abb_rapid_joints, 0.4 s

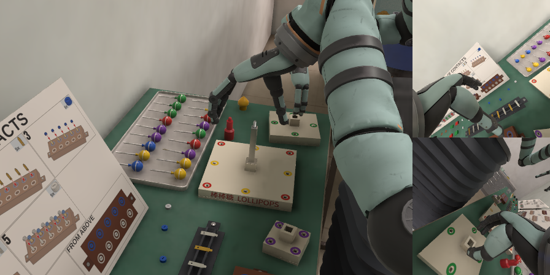R joints -13 38 -1 118 105 -104 -41, 245 -274 874, 0 1 -100, 3 100 1, 38, tips 13 14 104, 20 65 105, 5 65 105. L joints 40 42 -36 138 88 -143 122, 379 144 1074, 0 0 -100, -100 0 0, 81, tips 13 10 103, 20 -89 104, 5 -90 105. Torso joints 355. Base. Camera 403 713 1398, 6 -84 -54, -100 -8 2
T_ROB_R: MoveAbsJ [-13.3,37.7,-1.3,117.8,105.1,-103.8,-40.7], vmax, fine, tool0;
T_ROB_R: g_MoveTo 38.4;
T_ROB_R: Set_thumb [12.8,13.8,104.4];
T_ROB_R: Set_index [19.9,64.8,105.1];
T_ROB_R: Set_middle [5.2,64.8,105.0];
T_ROB_L: MoveAbsJ [39.9,41.6,-36.0,138.2,88.2,-143.2,122.1], vmax, fine, tool0;
T_ROB_L: g_MoveTo 80.6;
T_ROB_L: Set_thumb [12.7,10.4,103.3];
T_ROB_L: Set_index [19.9,-88.9,104.3];
T_ROB_L: Set_middle [5.4,-89.5,105.2];
Set_torso [354.5];
Set_base [0.0,0.0,0.0];

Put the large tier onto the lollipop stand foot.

T_ROB_R: MoveAbsJ [-12.9,37.2,-1.9,116.3,104.3,-103.7,-41.5], vmax, fine, tool0;
T_ROB_R: g_MoveTo 38.2;
T_ROB_R: Set_thumb [12.9,14.3,104.5];
T_ROB_R: Set_index [19.8,64.4,105.2];
T_ROB_R: Set_middle [5.2,64.3,105.2];
Set_base [0.1,0.0,0.0];
